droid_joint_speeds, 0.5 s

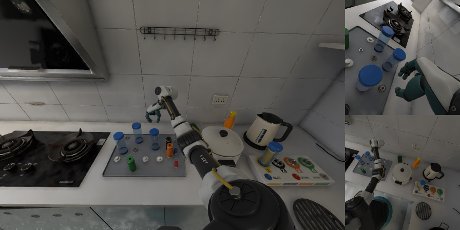R joints 51 33 65 53 -93 -46, 590 -431 971, 0 0 -100, 78 63 0, 28, tips 15 24 124, 24 68 125, 6 67 126, -10 41 66, -21 39 60. Torso joints 347. Base. Head -45 34. Camera 73 -68 1465, 56 -59 -58, -71 -71 2

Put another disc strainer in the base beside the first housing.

[-0.11, -0.11, -0.43, -0.04, 0.41, -0.35, 0.80, 0.002, 0.000, 0.000, -0.001, 0.000, 0.001, 0.000, 0.001, 0.000, 0.000, 0.000, 0.002, 0.000, -0.001, 0.001, 0.000, 0.000, 0.000, 0.000, 0.00, 0.00]
